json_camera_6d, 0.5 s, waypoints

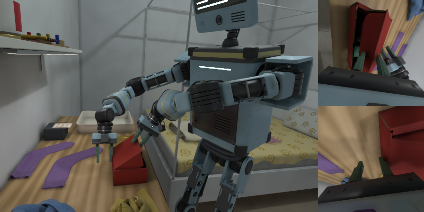R -253 249 892, 5 97 -23, 96 1 28, 45. L -100 172 900, -59 81 6, -77 -53 -36, 32. Base. Camera 523, 7 -97 -24
{"right": {"position": [-0.253, 0.249, 0.892], "rotation": [-0.272, 0.233, 0.934, 0.961, 0.013, 0.277], "gripper": 0.045}, "left": {"position": [-0.100, 0.172, 0.900], "rotation": [0.259, 0.252, -0.933, -0.768, -0.532, -0.357], "gripper": 0.032}, "base": [0.000, 0.000, 0.000]}

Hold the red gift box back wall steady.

{"right": {"position": [-0.251, 0.250, 0.891], "rotation": [-0.271, 0.233, 0.934, 0.961, 0.011, 0.276], "gripper": 0.046}, "left": {"position": [-0.103, 0.182, 0.901], "rotation": [0.250, 0.254, -0.934, -0.740, -0.572, -0.354], "gripper": 0.032}, "base": [0.000, 0.000, 0.000]}
